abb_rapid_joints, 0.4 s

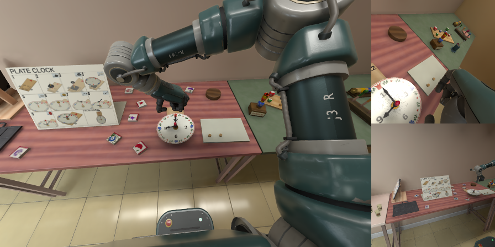R joints 121 8 -110 100 -75 106 -22, 460 12 208, 0 1 -100, 25 -97 -1, 28, tips 16 17 107, 16 77 108, 6 44 74, -10 40 66, -21 39 59. Torso joints 627. Base. Head -5 52. Camera 129 -7 541, 62 -5 -79, -8 -100 0
MoveAbsJ [120.9,7.6,-110.2,99.7,-74.8,105.7,-22.1], vmax, fine, tool0;
g_MoveTo 28.5;
Set_thumb [15.7,16.8,106.6];
Set_index [16.0,76.7,107.7];
Set_middle [6.0,43.7,74.2];
Set_ring [-9.6,40.2,65.8];
Set_little [-21.0,39.4,59.5];
Set_torso [626.7];
Set_base [0.0,0.0,0.0];
Set_head [-4.7,51.7];

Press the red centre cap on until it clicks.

Stop;
